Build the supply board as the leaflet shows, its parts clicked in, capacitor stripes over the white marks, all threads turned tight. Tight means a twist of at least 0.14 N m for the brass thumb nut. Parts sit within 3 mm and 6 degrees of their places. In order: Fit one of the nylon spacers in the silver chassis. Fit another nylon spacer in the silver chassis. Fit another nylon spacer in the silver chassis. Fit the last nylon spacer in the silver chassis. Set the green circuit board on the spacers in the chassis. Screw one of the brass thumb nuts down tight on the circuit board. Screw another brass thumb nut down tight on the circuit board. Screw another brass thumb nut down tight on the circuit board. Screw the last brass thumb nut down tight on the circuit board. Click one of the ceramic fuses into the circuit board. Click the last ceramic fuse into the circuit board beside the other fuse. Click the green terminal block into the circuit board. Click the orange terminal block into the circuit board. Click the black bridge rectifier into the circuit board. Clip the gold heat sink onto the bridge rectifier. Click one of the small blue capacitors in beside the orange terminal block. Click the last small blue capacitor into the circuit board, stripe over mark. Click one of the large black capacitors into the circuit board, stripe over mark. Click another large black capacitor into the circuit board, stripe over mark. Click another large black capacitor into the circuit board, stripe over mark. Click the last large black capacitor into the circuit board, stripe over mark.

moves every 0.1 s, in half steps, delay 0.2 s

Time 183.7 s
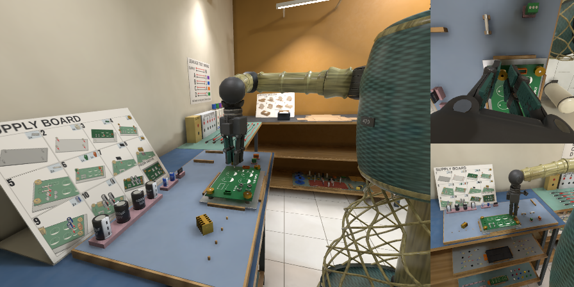C514 R512555420500600500580500440018e544487535

R500502500
R499502502
R498502499
R497500496
R498500495
R501500494
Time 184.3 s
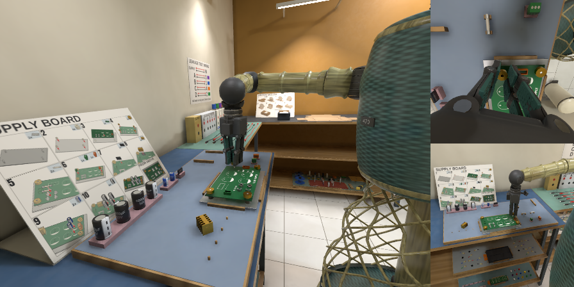C514 R512555420499600500581500441018e544487535

R503500495
R504500495
R505500498
R503500499
R500500500
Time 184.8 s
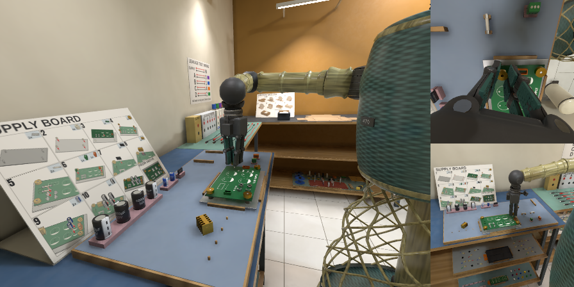C514 R512555420499600500581501441018e544487535

hold
R499500497
hold
hold
hold
hold
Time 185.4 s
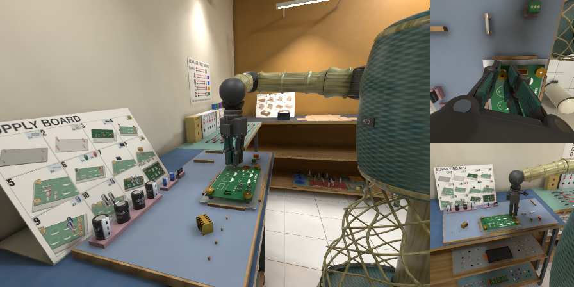C514 R512556420499600500581500441018e544487535

R500502500
R500506500
R500508500
R500508500
R501508498
R499506497
R500500500
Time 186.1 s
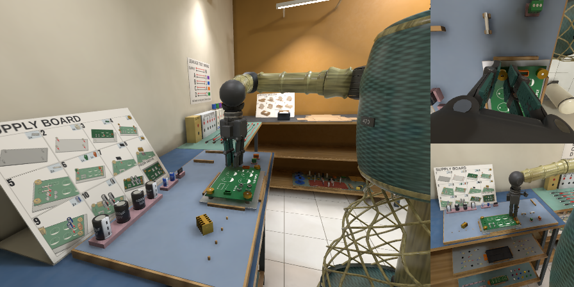C514 R512557420499600500581500441018e544487536

hold
hold
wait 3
R499500497500534500500
R500500496500568500500e497500496
R500500496500588500500
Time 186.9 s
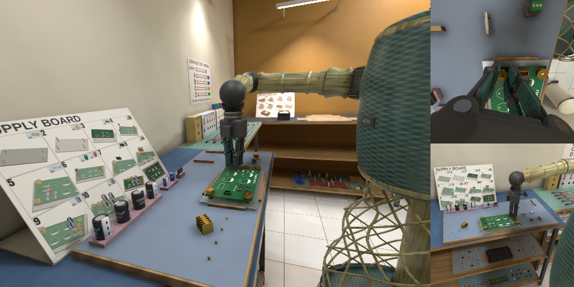C514 R512557420499600499579500438018e544487535

R499500497498596499500e499500497
R499500497498600499500
R499500497500602500500e500496500
R499500497500602500500e499498497
R499500497500602500500e500498500
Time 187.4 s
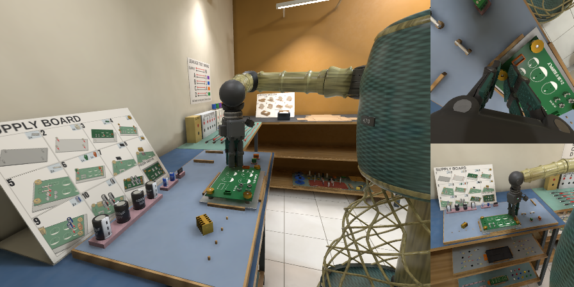C514 R512557420500600500503500400018e544486535

R499500497500602500500e500496500
R499500497500602500500e500496500
R499500497500602500500e500496500
R499500497500602500500e500496500
R499500497500602500500e498500499
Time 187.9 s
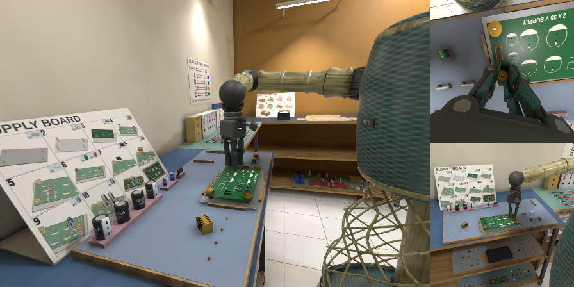C514 R512557420500600500425500434018e544485535

R499500497500602500500
R501500498499602502500e502494501
R501500498500604500500e500502500
R501500498498602499500
R501500498500602500500e500494500
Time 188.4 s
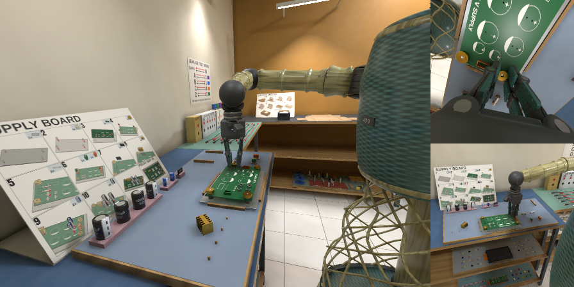C514 R512557420499600500406499534018e544484535

R501500498500600500500e500502500
R501500498498602499500
R504500497498602499500e501492498
R504500497500602500500e499500497
R504500497498602499500
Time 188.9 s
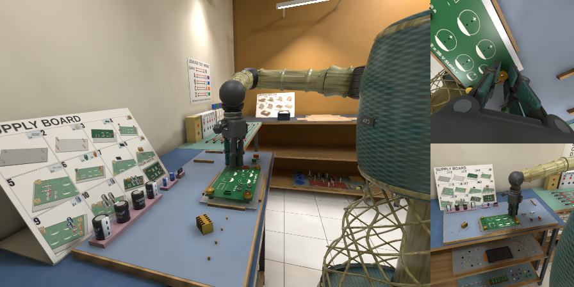C514 R511557420499600499466500594018e544482535

R504500497498602499500e499498497
R503500495499600497500
R503500495498600499500e499498497
R503500495498602499500e500500500
R503500495498594499500e500498500
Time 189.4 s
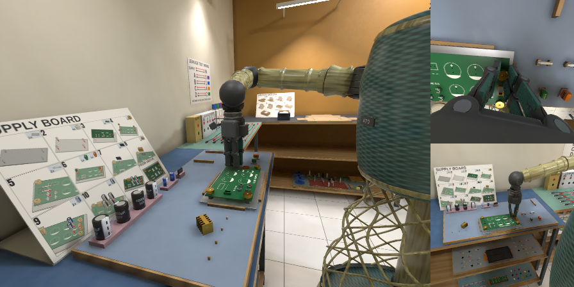C514 R511557420499600500559501581018e544480534

R503500495498580499510
R503500495498530499509e500502500
R503500495498470499500
R501500498500430500500e500510504
R499500502500408500500
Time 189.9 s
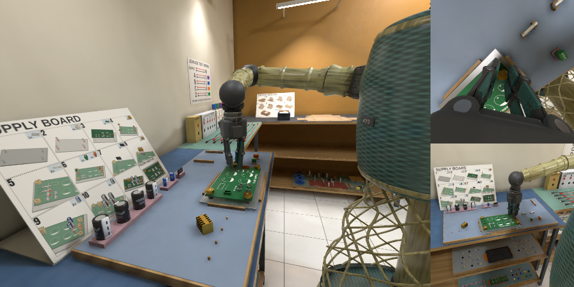C514 R512557419500600500596500527027e544479534

R499500502500400500500e501508503
R500500500500398500500e501510503
R502500501500400500500e501508503
R500500500500400500500e501504503
R500500500500398500500e500504500
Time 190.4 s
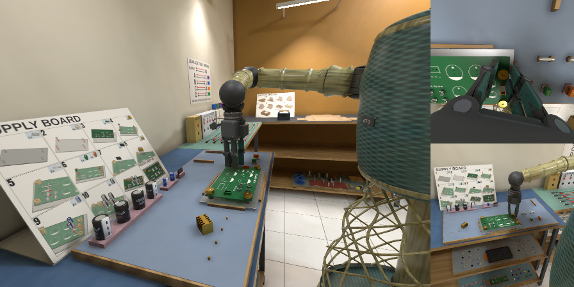C514 R512557419500600499540501592027e544482534

R500500500501400503500e501504503
R500500500501400503500e499508502
R500500500500400500500
R500500500500400500500e500504500
R500500500502400501500e498512499
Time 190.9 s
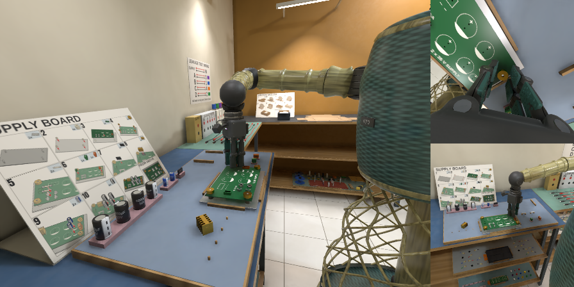C514 R512557420499600499447500585027e544483535

R500500500502400501500
R498500499500400500500e500502500
R499498497500400500500e500506500
R500498500500400500500e500506500
R500500500500400500500e501504503
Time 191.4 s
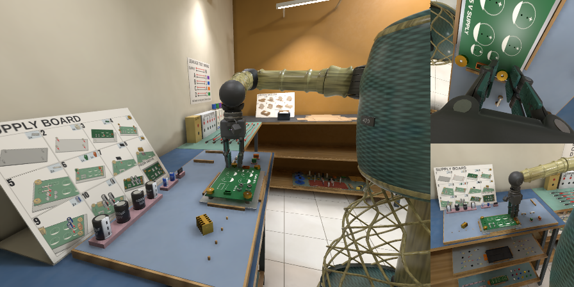C514 R512557420500600499401500515027e544484535

R500500500500398500500e501504503
R500500500500398500500e500504500
R500500500500400500500e498508499
R501500498500400500500
R501500498499400502500e500504500
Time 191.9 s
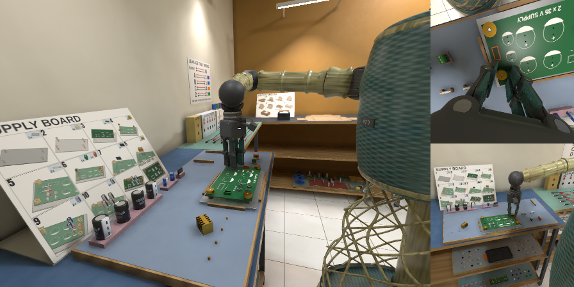C514 R511557420500600499439500420027e544486535

R501500498499400502500
R500500500500400500500e500506500
R500498500500400500500e500508500
R501500498500400500500e500504500
R500500500500408500486e500500500
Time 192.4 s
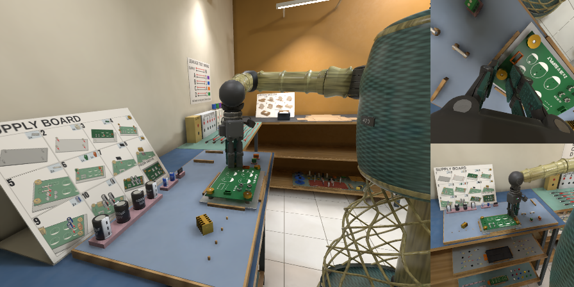C514 R511557420500600499530499405027e544487535

R500500500500428500500
R500500500499452502500e500506500
hold
R501500498500496500500
hold
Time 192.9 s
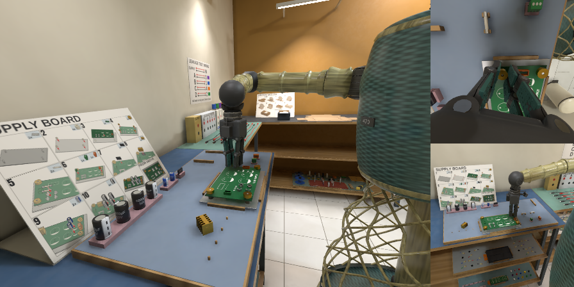C514 R512557420499600499583500444018e544488535

hold
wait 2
R501500498500534500500
R499500497500568500500e499496497
R499498497500586500500e500500500
R499498497500598500500e500498500
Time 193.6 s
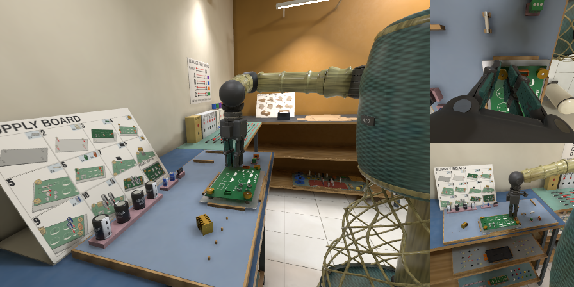C514 R512557420499600500572500431017e544487535

R499498497500604500500e500494500
R499498497500604500500e500494500
R499498497500604500500e501496503
R499498497499602502500e500500500
R499498497499602502500
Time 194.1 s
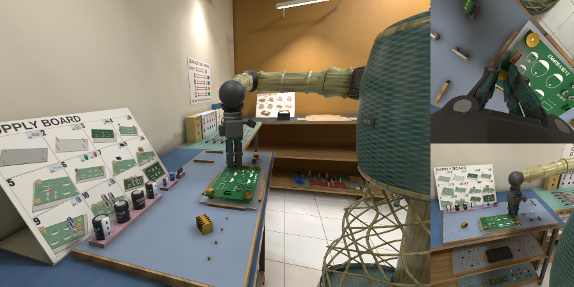C514 R511557420500600500486500401017e544486535

R499498497500604500500e500494500
R499498497500602500500e500498500
R499498497499602502500e500500500
R499498497499602502500
R499498497498602499500e502492501
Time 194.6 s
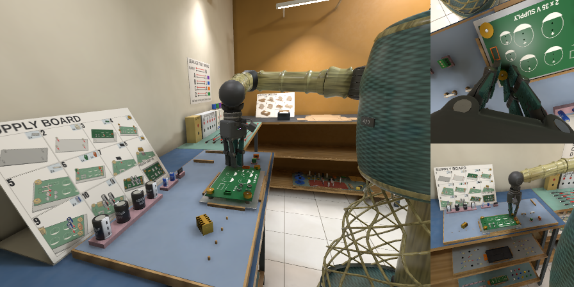C514 R512557420500600500410500456017e544485535

R499498497498598499500e502498501
R501498498500598500500e500500500
R501498498500600500500
R501498498500600500500e500494500
R501498498500600500500e500500500
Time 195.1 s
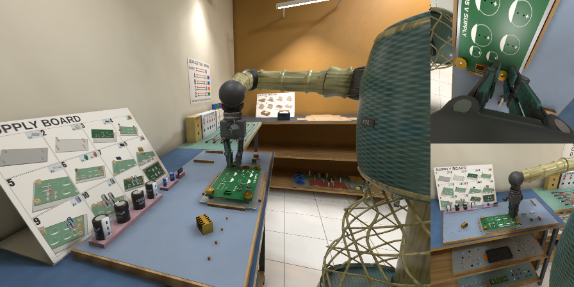C514 R512557420500600500412500548017e544483535

R502498496500602500500e500496500
R502498496500602500500e499494497
R502498496500602500500e500494500
R502498496499602502500e502492501
R502498496499602502500e502492501
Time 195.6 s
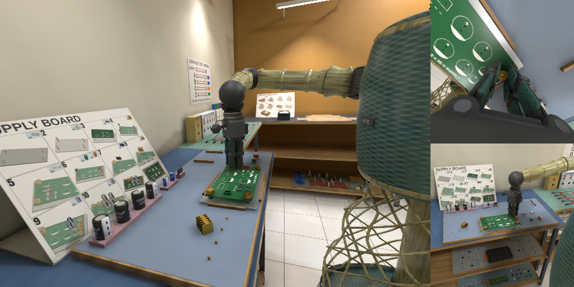C514 R512557420500600500490500599017e544482534

R502498496500600500500e499494497
R502498496498598499500e499496497
R502498496498600499500e500498500
R502498496498598499500
R500500496500588500500e499494497
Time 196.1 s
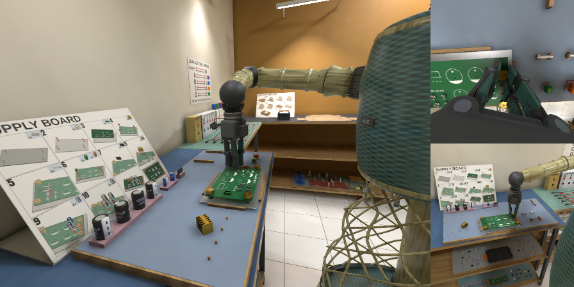C514 R512557420500600500576500565017e544480534

R500500496500548500510
R502500496498486499500
R502500496498438499500e501506503
R500500500500412500500e499512502
R499500502499402502500
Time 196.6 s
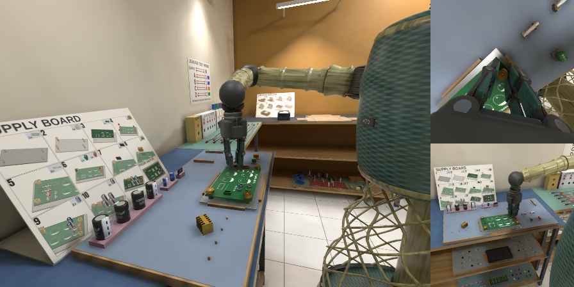C514 R512557419500600500594500535027e544480534

R499500502499400502500e503504504
R502500501500400500500e501510503
R500500500500398500500e500508500
R500498500502398501500e498506499
R501500498502400501500
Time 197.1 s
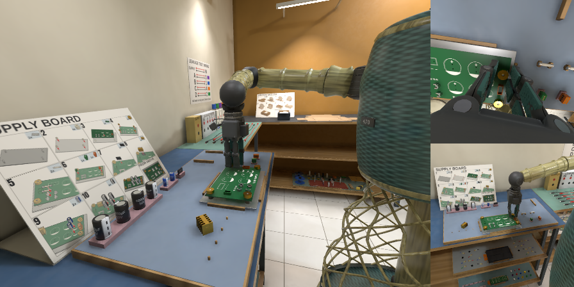C514 R512557420500600499528501596027e544482535

R501500498500402500500e498508499
R500500500500398500500
R499500502500398500500e501508503
R500500500500398500500
R498500499500400500500e500504500
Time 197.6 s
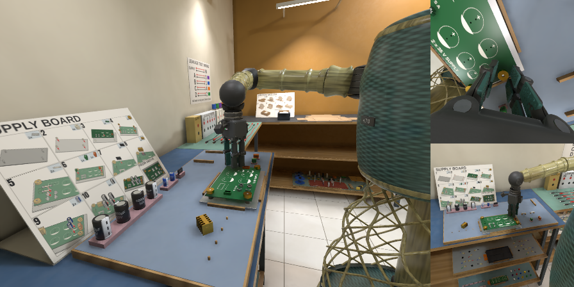C514 R512557420500600499436500577027e544483535

R498498499499400502500e500508500
R500500500500400500500e501506503
R500498500500400500500e500502500
R501500498500400500500e498508499
R501500498499400502500e500504500
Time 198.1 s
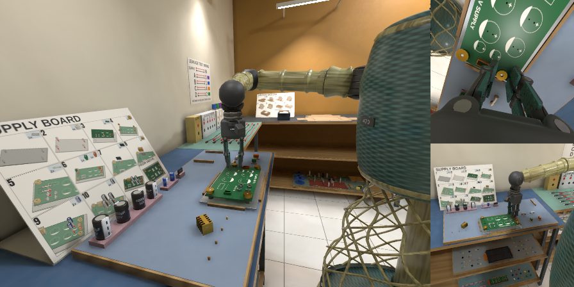C514 R511557420500600499400500491027e544484535

R500502500499400502500e500506500
R500500500502400501500e498508499
R500500500502400501500
R501500498500400500500e500502500
R501498498500400500500e501506503
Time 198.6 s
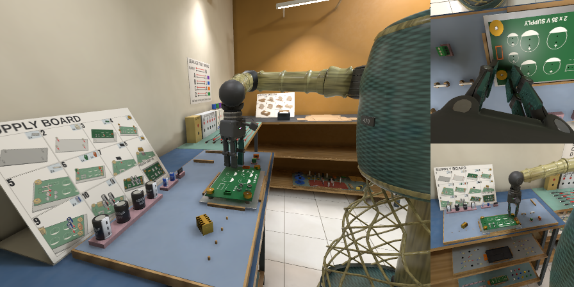C514 R511557420500600500442499418027e544486535

R500500500500400500500e501506503
R498498499500400500500e500502500
R501498498500400500500e500502500
R501500498500404500486e499508502
R500500500500422500500
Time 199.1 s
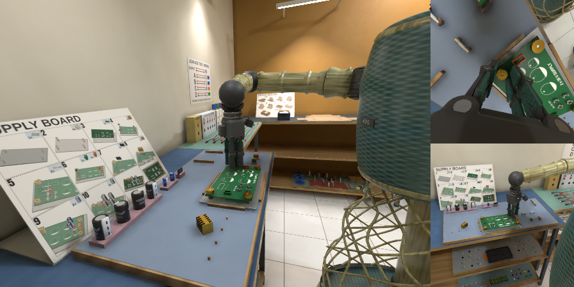C514 R511557420500600500543500410027e544487535

R500500500500444500500
R501500498500472500500
Re500506500
R499500497500500500495
hold
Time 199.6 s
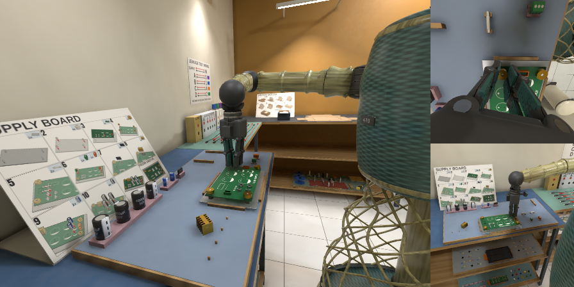C514 R512557420500600500583500444017e544486535

hold
hold
R499500497499534502500
R499502497499570502500e500502500
R499502497500590500500
R499502497500598500500e500496500
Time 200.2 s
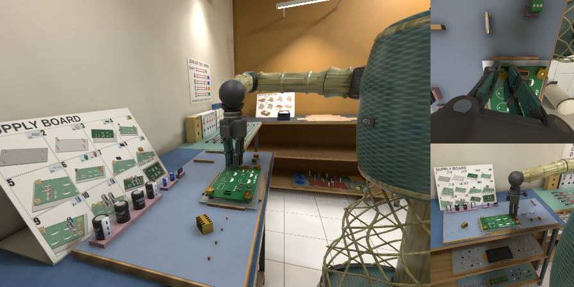C514 R512557420500600500577500437017e544486535

R499502497500602500500e501500503
R499500497499606502500e500500500
R499500497499606502500e500498500
R499500497500604500500
R499500497498604499500e502494501
